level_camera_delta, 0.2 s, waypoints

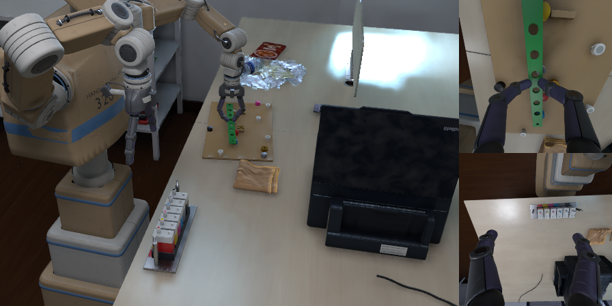R -190 708 1129, 0 100 0, 25 0 97, 126, tips 0 -74 146, 0 74 147. L 27 1047 1844, 0 100 -1, 100 0 4, 9, tips 0 12 145, 0 -14 145. Base. Camera 1094, 1 55 84, 100 -2 0

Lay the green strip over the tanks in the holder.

R500500500500500500500t500500500i500500500 L528500508500491500491t500494497i500511496
